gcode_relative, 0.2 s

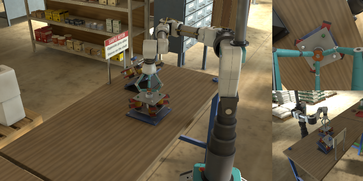R 440 -45 131, 2 -9 -100, -13 99 -9, 30, tips 0 -20 165, 19 12 166, -18 10 166. Base. Camera 216 1489 988, 17 -86 -48, -98 -18 -1

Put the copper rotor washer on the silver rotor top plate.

G91 G1 X-0.4 Y-0.3 Z-10.8 A0.0 B0.0 C0.0 S14.7
M100 (thumb) 0.0 -1.1 1.0
M100 (middle) 1.1 1.0 0.1
